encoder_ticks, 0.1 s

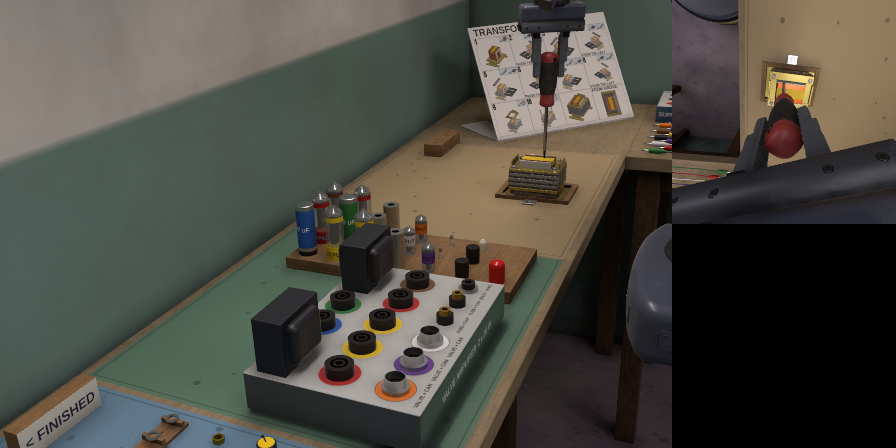R joints 52 38 64 0 77 -165, 390 -415 1053, 1 -1 -100, 92 39 1, 32. Torso joints 516. Base. Camera 98 1006 1329, 44 -82 -37, -89 -45 -7
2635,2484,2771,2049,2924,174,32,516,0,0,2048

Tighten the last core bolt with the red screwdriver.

2636,2482,2773,2049,2924,173,23,516,0,0,2048
